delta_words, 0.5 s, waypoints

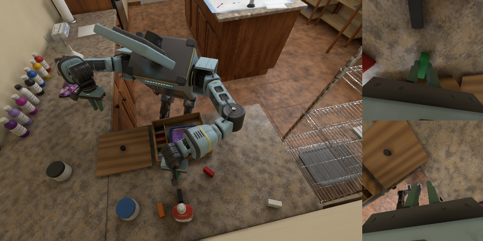R -462 669 563, -5 99 -16, -99 -2 17, 22. L -66 819 274, 0 100 1, -99 0 16, 20. Base. Camera 1763, -4 82 57, 100 5 0

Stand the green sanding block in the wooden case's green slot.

R right 0 tipaway 0 L up 10 cw 1 close 5 B500500500
